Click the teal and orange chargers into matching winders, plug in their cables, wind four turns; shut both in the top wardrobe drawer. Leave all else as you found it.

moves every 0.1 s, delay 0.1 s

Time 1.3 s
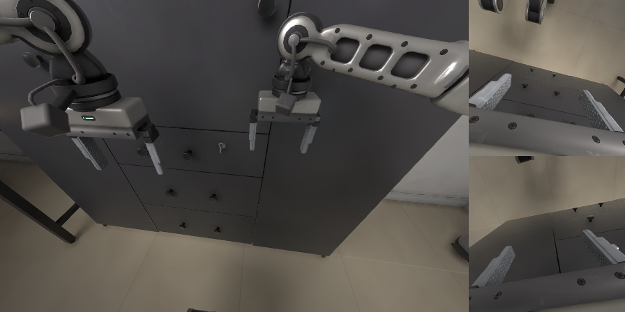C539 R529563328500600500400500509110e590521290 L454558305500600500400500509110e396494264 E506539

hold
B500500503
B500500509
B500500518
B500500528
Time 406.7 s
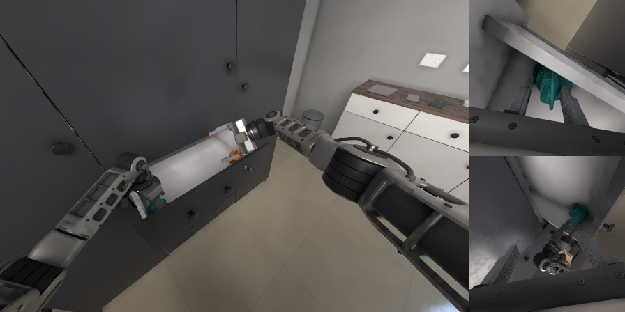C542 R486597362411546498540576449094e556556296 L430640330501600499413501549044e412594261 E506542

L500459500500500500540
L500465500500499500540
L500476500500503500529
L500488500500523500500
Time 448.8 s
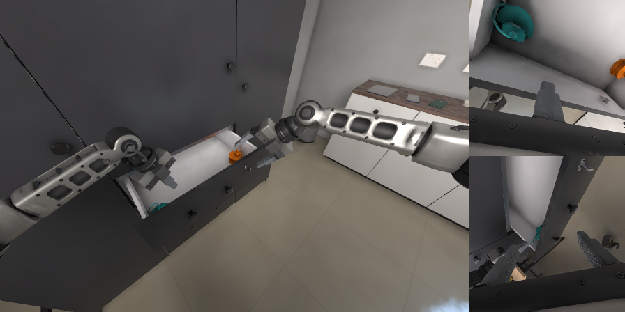C542 R515592346434574513573567488094e599544287 L453614332529595515553471580000e395574268 E506542

R532494482512495488500 L502499491515526494500
R532494482513495487500 L501499491518524496500
R532493482513495487500 L500499491520523499500
R532493482512496488500e521485477 L501498491522521500500
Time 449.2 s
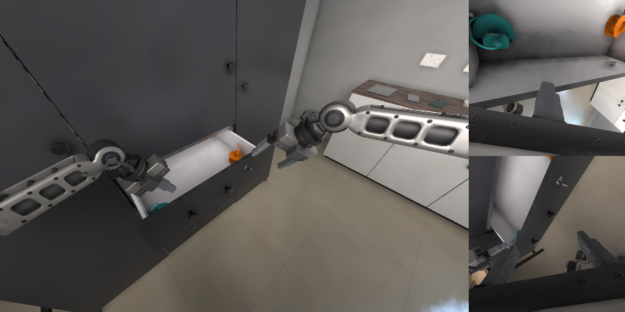C542 R529589338448582524585553505094e611536279 L454614328542588524575452545000e388571259 E506542

R532494483512496488500e522486474 L501498492523520501500
R532493482513495487500 L501498491523521501500
R532493482513495487500 L500498491523521501500
R532493483512496487500 L501498491523520501500
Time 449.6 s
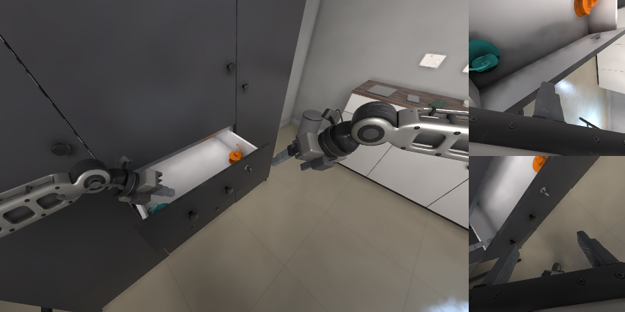C542 R543587330461584538592534520094e620531267 L454614324550578538584445502000e382563249 E506542

R532492483512496487500 L501497491524519502500
R532493483512495488500 L500498491524518504500
R530493484512495488500 L500499491523516507500
R524494487510497490500 L499499491523512511500e496488492
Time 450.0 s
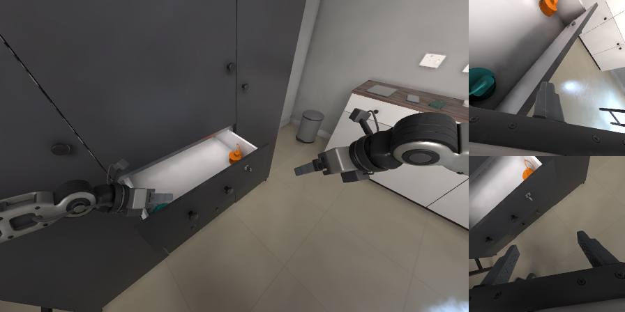C542 R557584323474582552595511530094e628531253 L454613320558566548581457461000e377552244 E506542

R516495491507498493500 L499498492523510513500e497499485
R509498495 L500498492523509514500e501515476
R503500499501500499500 L498499492524508515500e506530462
R500500500 L496499491525507516500e512537452
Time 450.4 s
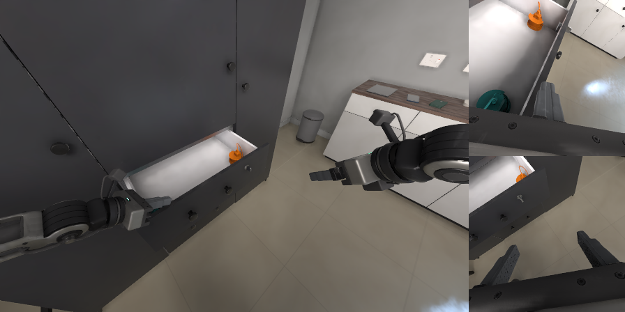C542 R564581319479579558594500533094e632532243 L454611317554558561578491439000e376551238 E506542

L496499491525507516500e518536451
R500500500 L498498491525508516500e521531454
L498498491525507517500e524526458
L498499491523505520500e526523460
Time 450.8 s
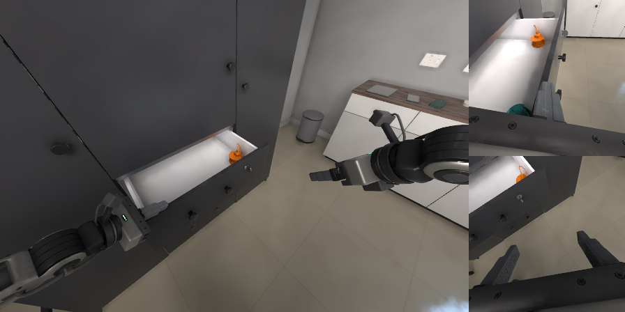C542 R564581319479579558594500533094e632532243 L453611313549545575568533435000e383566218 E506542

L498499491520504522500e530523462
L498500491517502525500e535523463
L497502492515501527500e541523464
L497502492513501528500e548521466
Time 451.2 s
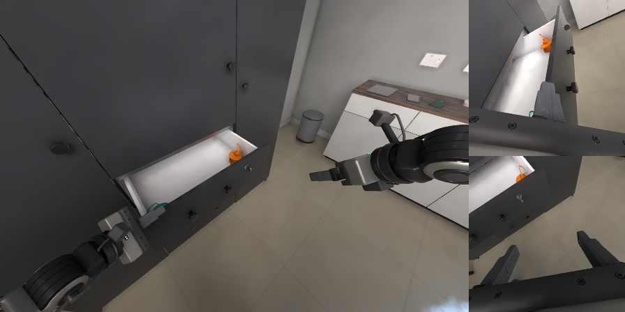C542 R564581319479579558594500533094e632532243 L452610309538537584547571447000e396576201 E506542

L497502492513500528500e551517468
L497501492514500528500e552512471
L497501492513501528500e549507475
L497501492513501528500e543502480
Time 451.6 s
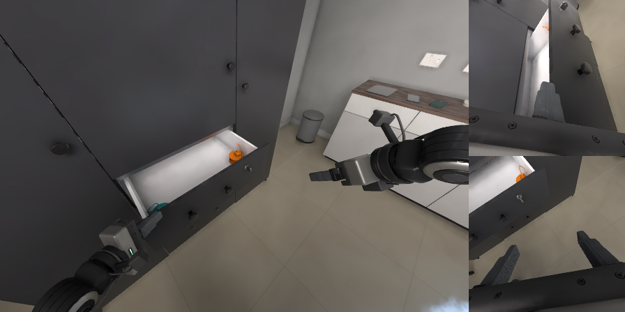C542 R564582319479579558594500533094e632532243 L450611305523533591512592464000e418584187 E506542

L497503493513500527500e535499484
L498517495510500520500e521500493
L500533497505501511500e507505502
L500536499502500505500
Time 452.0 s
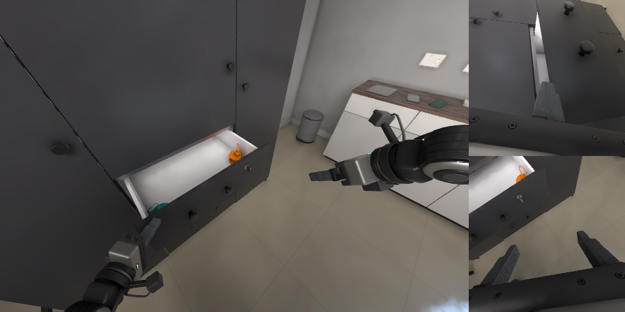C542 R564582319479579558594500533094e632532243 L449614303514525596482596478000e433584180 E506542

L499530499
L500517500
L500506500
L500501500
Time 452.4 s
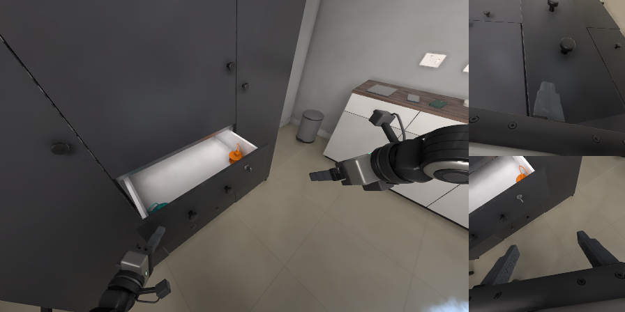C542 R564581319479579558594500533094e632532243 L449627302513524596477595480000e432587183 E506542

hold
hold
L496500504
L492500509
L489500513
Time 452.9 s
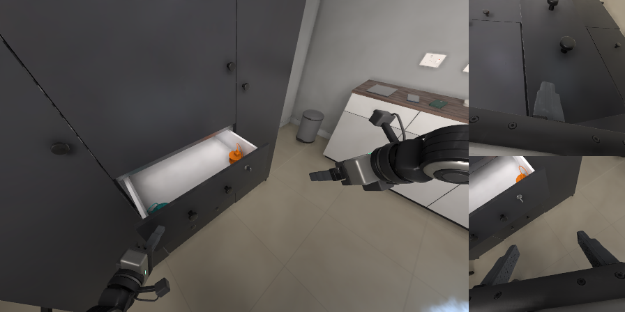C542 R564581319479579558594500533094e632532243 L448627304513524596477595479000e431587184 E506542

L488500514
L486499516
L482500520
L474500529
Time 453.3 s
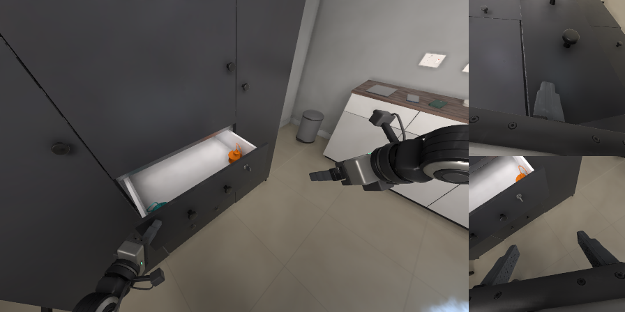C542 R563581320479578558594500533094e631532244 L443627309514525596478595479000e427589188 E506542

L470500533
L469500535
L469500535
L469500535
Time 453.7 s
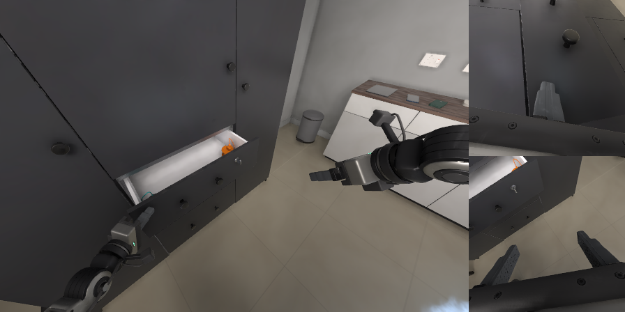C542 R564581320479578558594500533094e631532244 L433627320515524596478595479000e418592198 E506542

L468500535
L469500535
L469500535
L471500533
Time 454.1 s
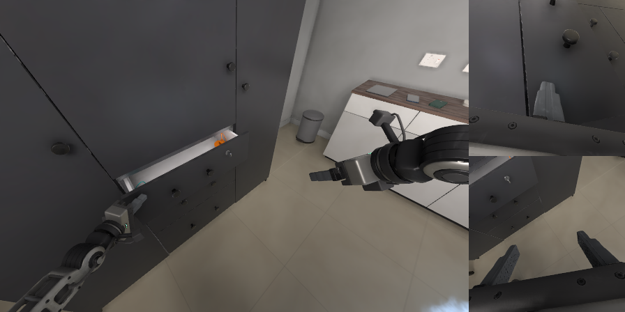C542 R564581320479578558594500533094e631532243 L422627333515524596478595479000e407592210 E506542

L474500529
L478500525e482490526
L481500521e484490523
L482500520e488492521
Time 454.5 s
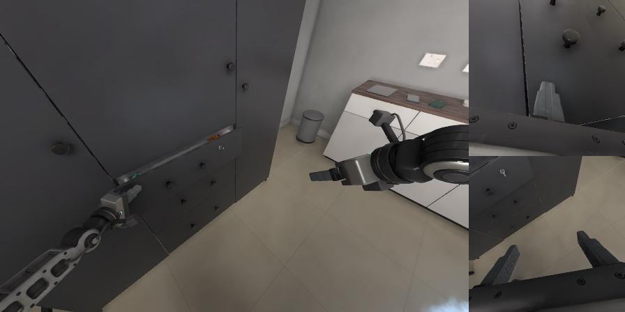C542 R564581320479578558594500533094e631532243 L413627342515524596478595479000e398589222 E506542

L482500520e491493521
L484500518e492494519
L486500516e494495515
L488500514e496497513
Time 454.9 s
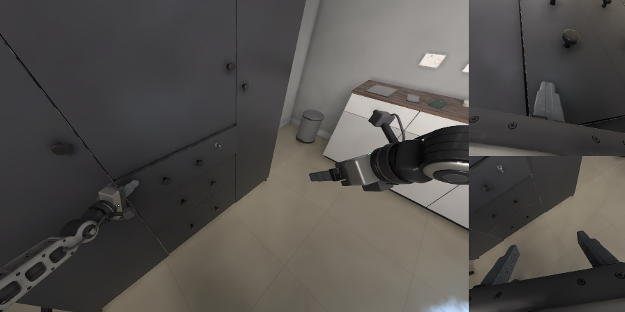C542 R564582319479578558594500533094e631532243 L409627347514524596478595479000e393584229 E506542

L489500512e498497512
L490500512e498498511
L490500511e498498510
L492500509e499499508
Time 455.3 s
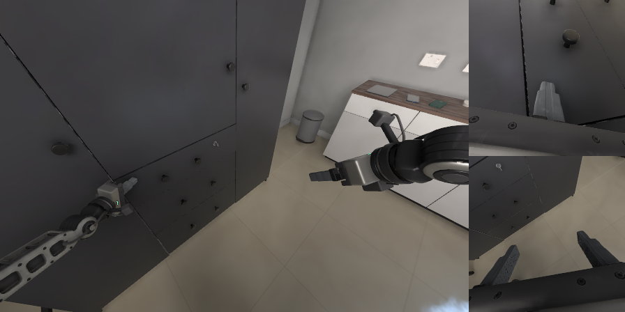C542 R564582319479579558594500533094e632532243 L406627351514524596477595479000e391582233 E506542

Le501501505
hold
hold
L501500499
L509500490
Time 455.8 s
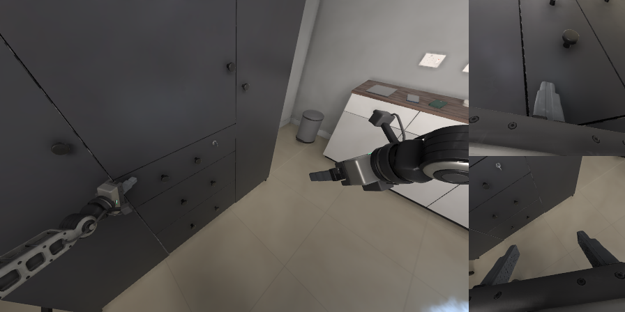C542 R564581320479578558594500533094e631532244 L405627351515524596477595479000e390581234 E506542

L523500476
L530496466
L532491464
L531486465500500500540
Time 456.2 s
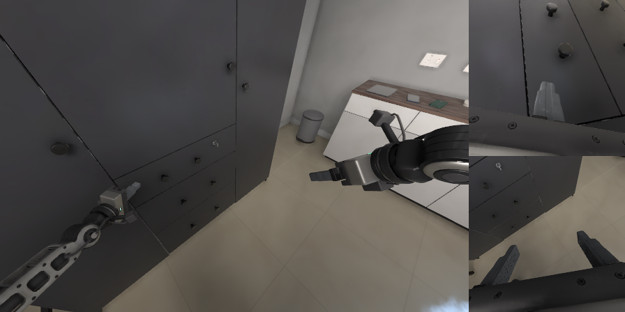C542 R564582319479579558594500533094e632532243 L412626344513524596477595479000e400590221 E506542

L530482466500500500540
L527480469501500500540
L521483476501500500540
L515488484500501500540
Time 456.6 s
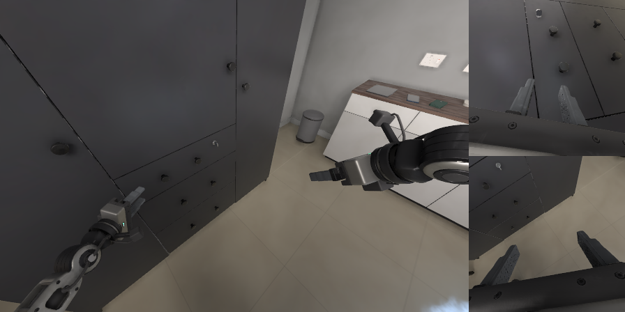C542 R564582319479579558594500533094e632532243 L427619327513524596477595479040e417595203 E506542

L509494492500501500531
hold
hold
hold
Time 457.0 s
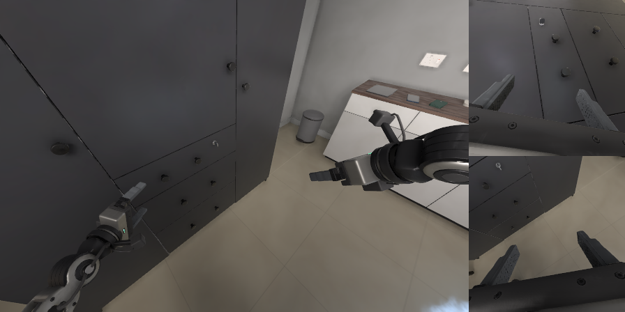C542 R564582319479579558594500533094e632532243 L431615322513524596477595479100e422595198 E506542

hold
L500500500
hold
hold
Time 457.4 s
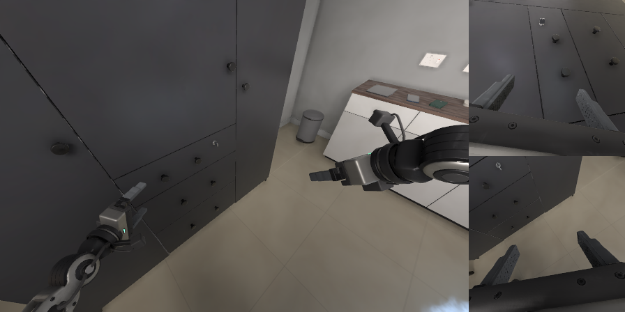C542 R564582319479579558594500533094e632532243 L431615323514524596477595479100e422594198 E506542

hold
hold
hold
hold
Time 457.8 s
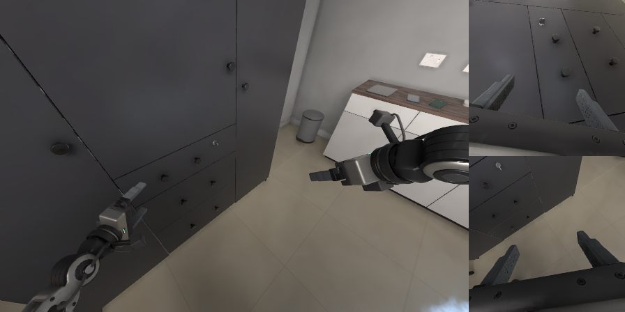C542 R564582319479579558594500533094e632532243 L431615323514524596477595479100e422594198 E506542

done
